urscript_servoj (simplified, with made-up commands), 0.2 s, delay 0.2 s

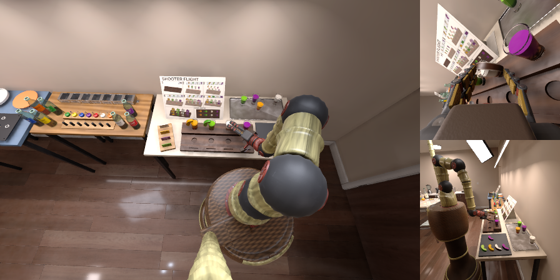R joints 50 -1 95 81 115 60 -111, 465 -174 119, 86 19 -46, -31 -52 -80, 70. Torso joints 417. Camera 33 164 1028, 41 -16 -90, -37 -93 0
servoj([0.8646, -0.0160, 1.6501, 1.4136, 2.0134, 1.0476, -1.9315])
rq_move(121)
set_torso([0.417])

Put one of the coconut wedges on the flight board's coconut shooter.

servoj([0.8681, -0.0051, 1.6523, 1.4035, 2.0081, 1.0578, -1.9276])
rq_move(99)
